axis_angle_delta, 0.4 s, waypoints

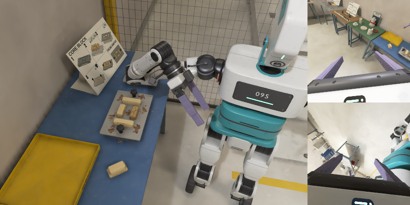R 329 -184 1236, 25 72 -65, -91 -4 -40, 128. L 350 291 1243, 63 -51 -59, -46 -85 25, 128. Base. Camera 962 -112 1942, -64 -26 -73, -38 93 0

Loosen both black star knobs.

right position: -0.1 -0.1 0.0
left position: -0.1 -0.1 0.0
base: 0.0 0.0 -7.7
